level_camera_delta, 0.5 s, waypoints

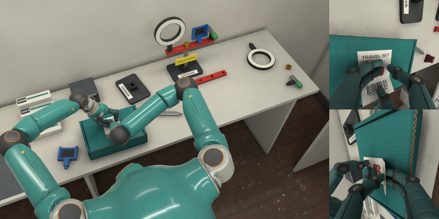R -212 1210 755, -22 80 56, 28 60 -75, 0, tips 0 -6 145, 12 8 146, -12 7 146. L -226 1214 814, 43 88 18, 83 -47 31, 8, tips 0 15 146, 12 -10 145, -12 -11 145. Base. Camera 1307, 0 81 59, 100 0 0

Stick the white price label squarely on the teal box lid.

R496492509500500500508t500493500i500506500m500506500 L501503500500500500510t500501499i500490504m500491503 B500500500
